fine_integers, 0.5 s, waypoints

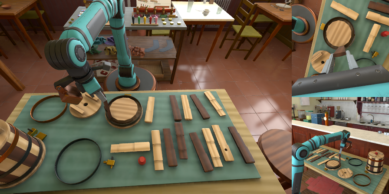R 698 196 215, -20 14 -97, 61 79 -1, 36. Base. Camera 1002 485 661, -62 -18 -76, -32 95 3
69772,19572,21457,-9331,-27530,-1057,3590,0,0,0

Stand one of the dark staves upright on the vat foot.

69717,19554,19832,-9336,-27533,-1063,2617,1,10,-1
